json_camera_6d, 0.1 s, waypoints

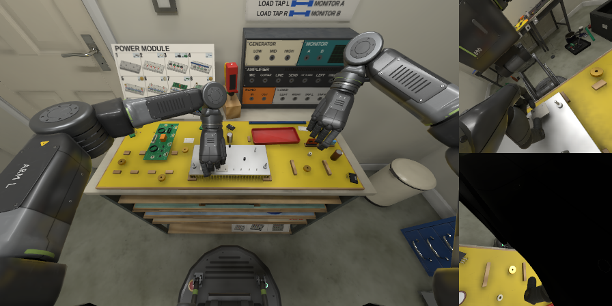R 272 -35 455, 0 61 79, -50 68 -53, 29, tips 16 16 107, 16 77 107, 6 43 74, -10 40 66, -21 39 59. L -65 47 509, 0 61 79, 0 -79 61, 12, tips 17 -28 107, 18 -64 108, 6 -45 62, -10 -43 56, -22 -41 51. Base. Head 0 45. Camera 487, 0 -61 -79
{"right": {"position": [0.272, -0.035, 0.455], "rotation": [0.864, 0.397, -0.308, -0.503, 0.683, -0.529], "gripper": 0.029, "thumb": [0.016, 0.016, 0.107], "index": [0.016, 0.077, 0.107], "middle": [0.006, 0.043, 0.074], "ring": [-0.010, 0.040, 0.066], "little": [-0.021, 0.039, 0.059]}, "left": {"position": [-0.065, 0.047, 0.509], "rotation": [-1.000, -0.005, 0.000, 0.004, -0.791, 0.611], "gripper": 0.012, "thumb": [0.017, -0.028, 0.107], "index": [0.018, -0.064, 0.108], "middle": [0.006, -0.045, 0.062], "ring": [-0.010, -0.043, 0.056], "little": [-0.022, -0.041, 0.051]}, "base": [0.000, 0.000, 0.000], "head": [0.000, 0.785]}

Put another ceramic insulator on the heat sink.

{"right": {"position": [0.272, -0.035, 0.455], "rotation": [0.859, 0.404, -0.314, -0.512, 0.679, -0.527], "gripper": 0.029, "thumb": [0.017, 0.016, 0.107], "index": [0.016, 0.077, 0.107], "middle": [0.006, 0.043, 0.073], "ring": [-0.010, 0.040, 0.065], "little": [-0.021, 0.039, 0.059]}, "left": {"position": [-0.065, 0.047, 0.509], "rotation": [-1.000, -0.002, -0.004, -0.001, -0.792, 0.611], "gripper": 0.000, "thumb": [0.017, -0.034, 0.104], "index": [0.019, -0.057, 0.105], "middle": [0.006, -0.044, 0.063], "ring": [-0.010, -0.043, 0.056], "little": [-0.021, -0.040, 0.053]}, "base": [0.000, 0.000, 0.000], "head": [-0.012, 0.779]}
